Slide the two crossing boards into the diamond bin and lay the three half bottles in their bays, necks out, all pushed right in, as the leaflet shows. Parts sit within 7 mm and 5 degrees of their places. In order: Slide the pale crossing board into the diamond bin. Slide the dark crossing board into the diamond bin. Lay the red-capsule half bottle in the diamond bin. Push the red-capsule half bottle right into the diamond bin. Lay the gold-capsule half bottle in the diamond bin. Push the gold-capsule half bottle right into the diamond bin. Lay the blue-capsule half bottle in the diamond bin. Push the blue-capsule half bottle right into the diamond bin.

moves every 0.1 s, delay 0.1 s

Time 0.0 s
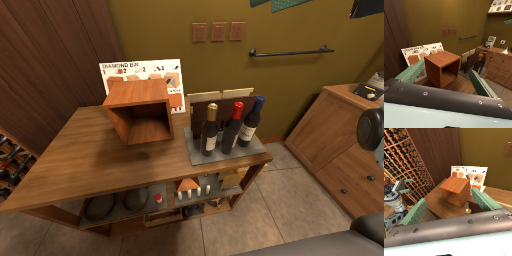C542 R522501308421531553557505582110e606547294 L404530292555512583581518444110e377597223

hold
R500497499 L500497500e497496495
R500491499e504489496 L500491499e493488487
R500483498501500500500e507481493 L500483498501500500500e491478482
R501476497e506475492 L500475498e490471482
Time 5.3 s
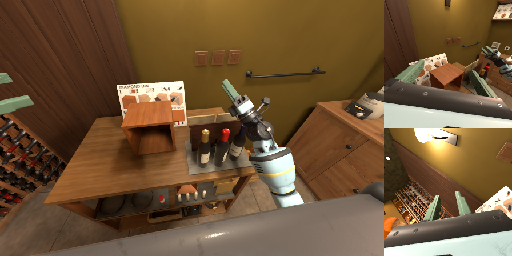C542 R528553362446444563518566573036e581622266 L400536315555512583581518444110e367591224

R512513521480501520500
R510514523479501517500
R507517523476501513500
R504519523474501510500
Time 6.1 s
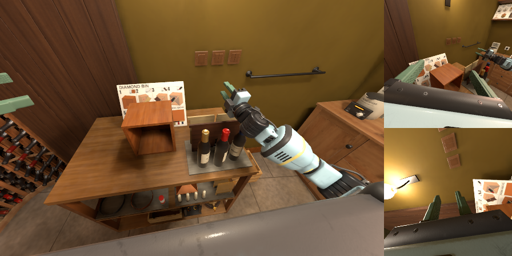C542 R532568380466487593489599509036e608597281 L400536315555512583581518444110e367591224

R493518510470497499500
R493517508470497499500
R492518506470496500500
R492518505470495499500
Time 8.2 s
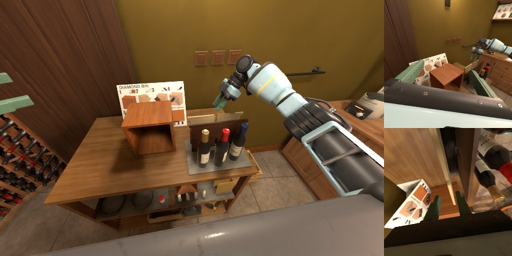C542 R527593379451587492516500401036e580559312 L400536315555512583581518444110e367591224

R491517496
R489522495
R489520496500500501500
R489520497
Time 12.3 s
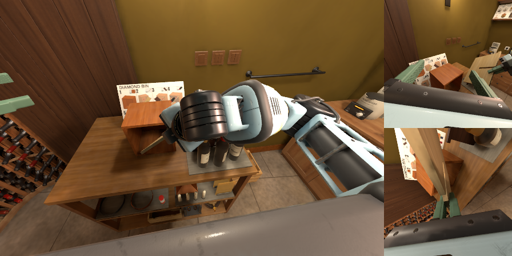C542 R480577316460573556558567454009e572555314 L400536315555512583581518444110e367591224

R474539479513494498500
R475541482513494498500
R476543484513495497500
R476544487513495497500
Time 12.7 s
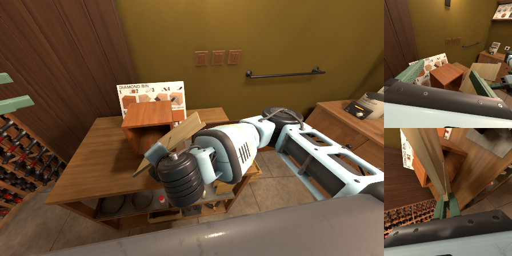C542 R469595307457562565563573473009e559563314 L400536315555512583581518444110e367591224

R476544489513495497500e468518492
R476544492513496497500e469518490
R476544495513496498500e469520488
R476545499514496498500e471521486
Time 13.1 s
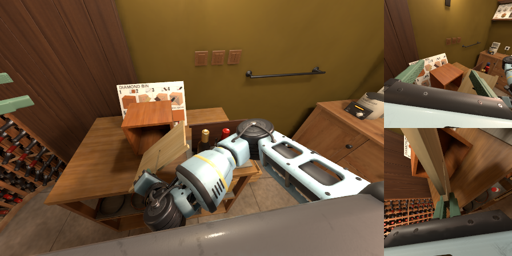C542 R458614303454550573567573491009e545572310 L400536315555512583581518444110e367591224

R477545502514496497500e473521484
R480536504512497498500e477517484
R485528504509498498500
R491517503505498499500
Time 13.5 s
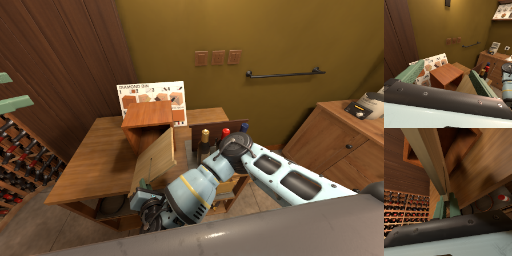C542 R449632303451538579569572509009e534580303 L400536315555512583581518444110e367591224

R497506502503499499500
hold
hold
hold
R500500507
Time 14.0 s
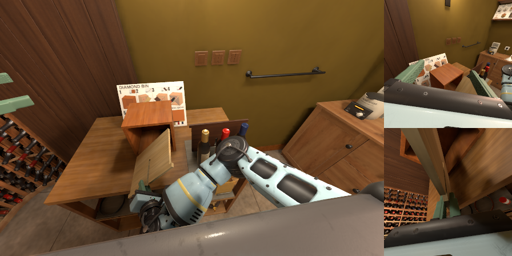C542 R448635304450536579570571512009e532582301 L400536315555512583581518444110e367591224

R501500513502500499500
R500500516
R498500516
R497499518
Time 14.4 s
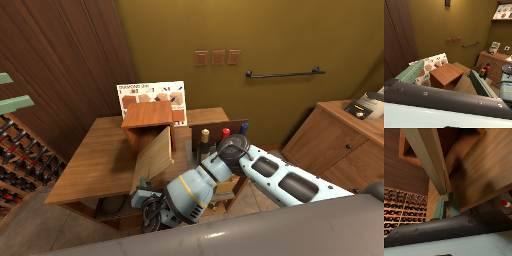C542 R448635308451536579570570512009e533581302 L400536315555512583581518444110e367591224

R497498522
R496498531
R495499539e502490505
R494499543e500489505
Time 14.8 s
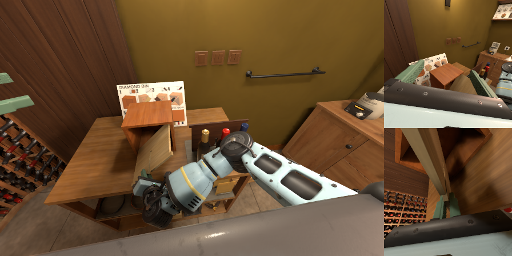C542 R446635318451536579570570512009e535579304 L400536315555512583581518444110e367591224

R493499543
R493498543
R494498542
R495498539
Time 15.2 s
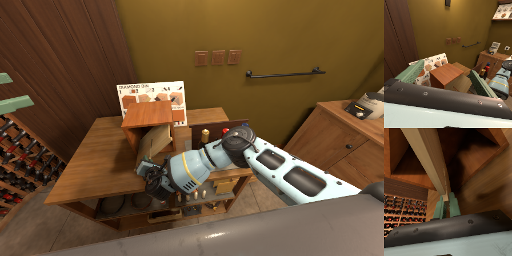C542 R443635337451536579570570512009e535576306 L400536315555512583581518444110e367591224

R495499534
R496498526e492497498
R497498520
R498498515
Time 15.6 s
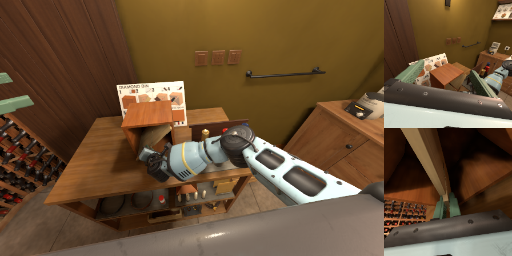C543 R440635351451536579571570512009e533575305 L400536315555512583581518444110e367591224

R499499511
R499499506
hold
hold
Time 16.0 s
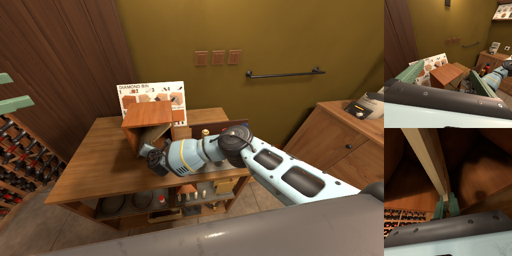C542 R439635356451536579571570512009e532575305 L400536315555512583581518444110e367591224

hold
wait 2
R500499503501501500527
hold
R500501501501500500500
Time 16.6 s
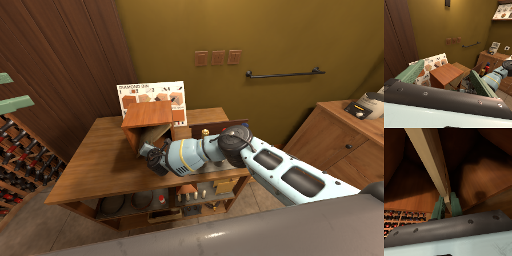C542 R440635357451536580571570512014e532575305 L400536315555512583581518444110e367591224

R500502499
hold
hold
R501500491
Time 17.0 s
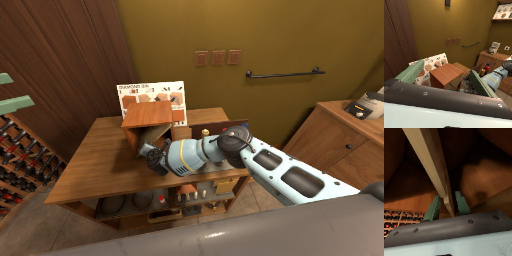C542 R439635357451535580571570512036e532575305 L400536315555512583581518444110e367591224

R504500475
R506500461
R508499454500499500500e507499503
R510496451500497499500e508496505
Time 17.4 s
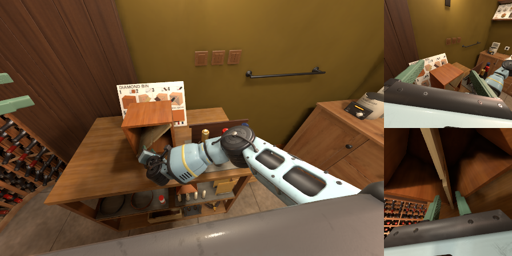C542 R441635345451535580571570513036e534575306 L400536315555512583581518444110e367591224

R512491449501494498500e511493506
R513484456502490497500e515486510
R514476469504484495500e522473514
R514472484504480494500e528463515
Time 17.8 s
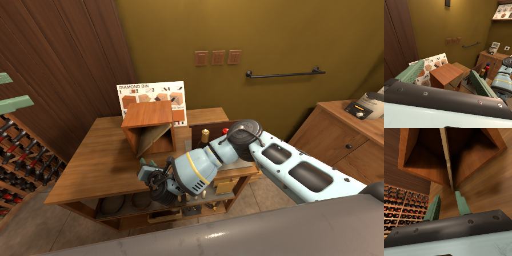C542 R447629325443536574571567522036e539572308 L400536315555512583581518444110e367591224

R512469498505479493500e531455514
R511469508505479493500e531452511
R512469513505479493500
R513467516505479492500
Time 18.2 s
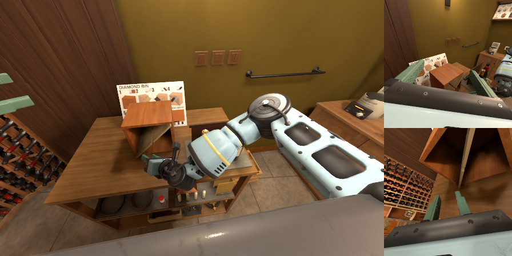C542 R452617325426537556566558548036e551554314 L400536315555512583581517444110e367591224

R514467518505479491500
R516468519505479491500
R519469519505480491500
R523471519506481490500
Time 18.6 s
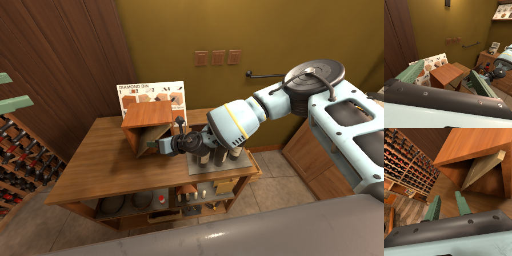C542 R458605332418543538556547568036e565535314 L400536314555512583581518444110e367591224

R527473520506481489500
R532477521506481489500
R537481521506482488500
R543487521507483487500
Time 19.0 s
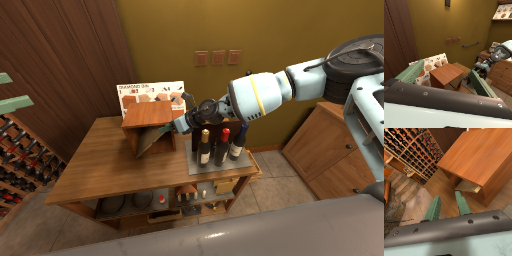C542 R471592342418554516538531587036e578524310 L400536315555512583581518444110e367591224

R547492521507483487500
R550497521506483487500
R551501521506484487500
R552503520507485488500
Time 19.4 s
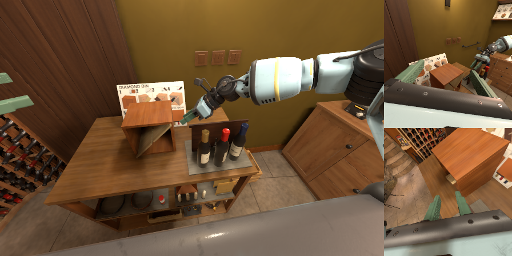C542 R492589351427568503519516597036e588523306 L400536315555512583581518444110e367591224

R552505518506485488500
R552506518506486488500
R553507518506486488500
R548507515506487489500
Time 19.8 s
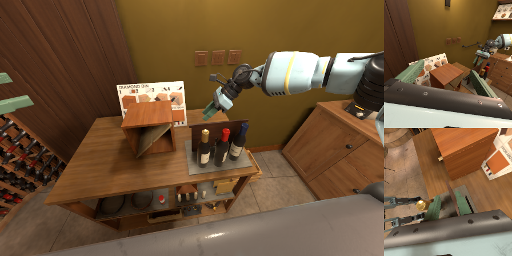C542 R514591359440580496499504600036e595525305 L400536314555512583581518444110e367591224

R540506512505489491500
R526505508503493493500
R512503504501497496500
hold
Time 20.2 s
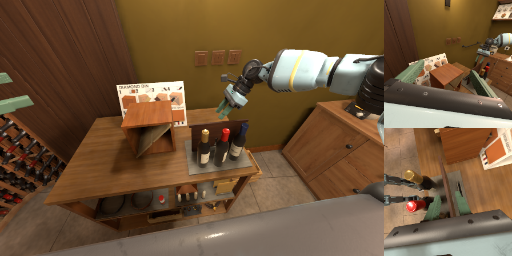C542 R529593364449586493486499599036e597527304 L400536314555512583581518444110e367591224

hold
hold
hold
R495508497
R490518495
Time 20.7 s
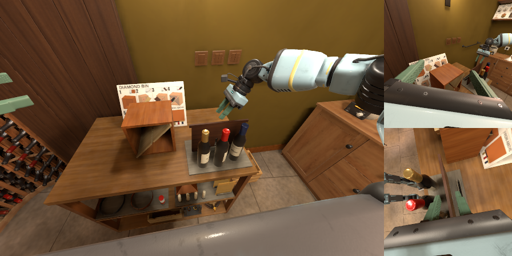C542 R530593364451587493485500599036e597527304 L400536314555512583581518444110e367591224

R488523495500499500500
R488521496
R489519497
R490518498
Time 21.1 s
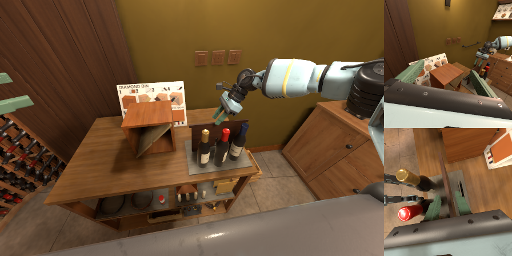C542 R526600362451587492484500599036e595530306 L400536315555512583581518444110e367591224

R491516499
R492514499
R495509499
R498504500
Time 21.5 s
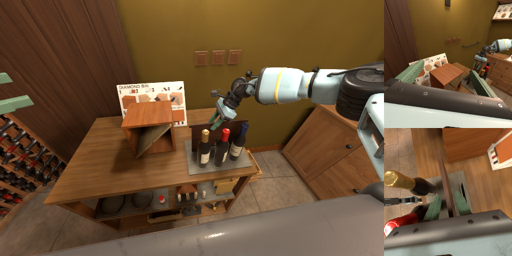C542 R521609361451587492484500599036e592534308 L400536314555512583581518444110e367591224

hold
hold
hold
R500500499500500500464
hold
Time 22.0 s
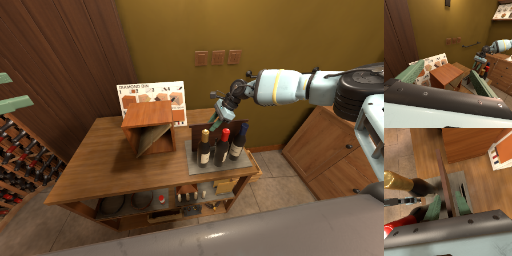C542 R520610361451587493484499599036e592534308 L400536314555512583581518444110e367591224

R500500500
hold
hold
hold
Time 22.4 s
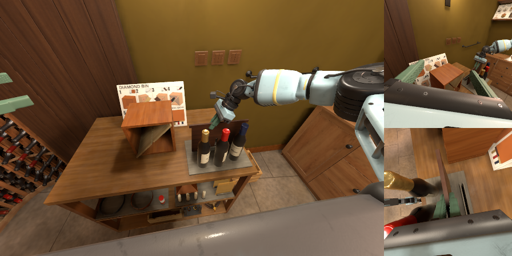C542 R520610361451587492484500599009e592534308 L400536315555512583581518444110e367591224

R500493500
R500480500500500500500
R501464499
R501454499501500502500
R500449497504499505500e513478488
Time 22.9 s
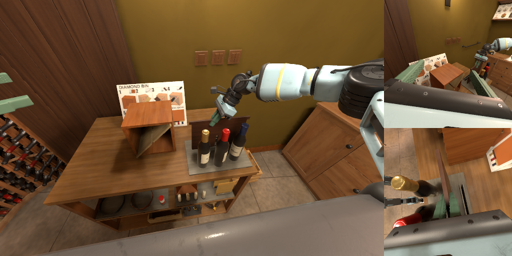C543 R520604361451587492484500599009e593530307 L400536314555512583581518444110e367591224

R499448496507498508500e519480484
R499451495510499511500e525487482
R498458493511499513500e528495482
R496466492512498514500e527501483
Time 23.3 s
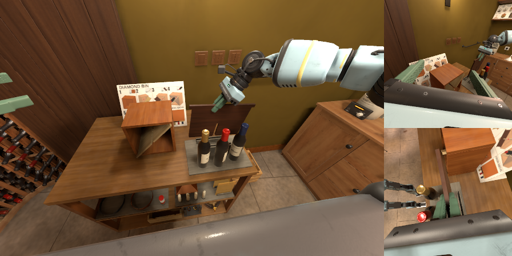C543 R520581360441581500484488598009e601523301 L400536315555512583581518444110e367591224

R494473491511498514500e524505485
R492475490512498514500
R490480488512499514500
R487483486512499514500
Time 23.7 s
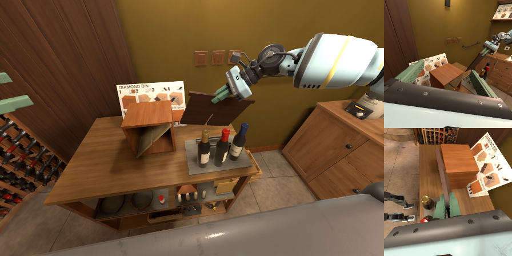C543 R518569356427567510486471595009e612524294 L400535314555512583581518444110e367591224

R484485485512499514500
R482488483512499513500
R480490481512499513500
R477492479512499514500
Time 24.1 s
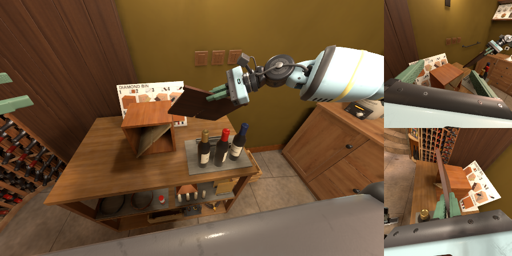C542 R511561349413545520494450586009e619530290 L400536314555512583581518444110e367591224

R475494478512500514500
R474494476512500513500
R473494473513501513500
R472497471513501513500
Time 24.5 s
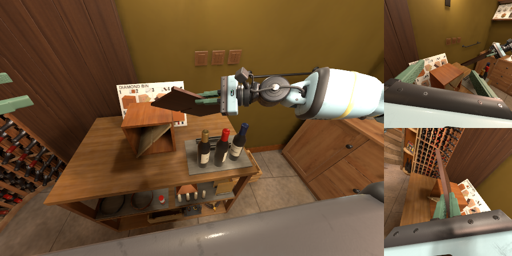C542 R502559341407526526504436577009e620537290 L400536314555512583581518444110e367591224

R471498469513501514500e488515513
R471499467512502514500e482516518
R470500464512503514500e475516522
R470505462512504513500e467520525
